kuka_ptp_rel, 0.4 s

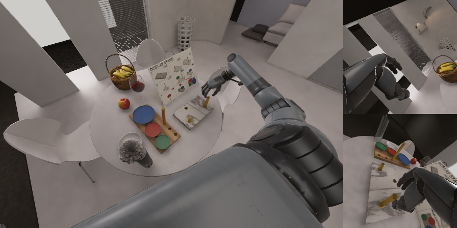R joints 16 61 -5 70 101 -88 -86, 503 -486 890, 3 6 -100, 25 96 7, 42, tips 17 17 124, 26 76 125, 6 76 125, -15 76 121. L joints 19 43 17 122 46 -67 5, 614 362 1238, 61 -9 -79, -77 19 -61, 60, tips 17 -9 124, 27 -85 125, 6 -85 125, -16 -85 121. Torso joints 705. Base. Head -24 55. Camera 115 -29 1448, 52 -23 -82, -41 -91 0

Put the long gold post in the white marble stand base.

R: PTP_REL {A1 0.00, A2 1.06, A3 -0.69, A4 0.47, A5 1.21, A6 0.38, A7 0.30}
L: PTP_REL {A1 -0.13, A2 -0.06, A3 0.06, A4 0.06, A5 0.01, A6 0.05, A7 -0.05}
L: GRIP(60.2)
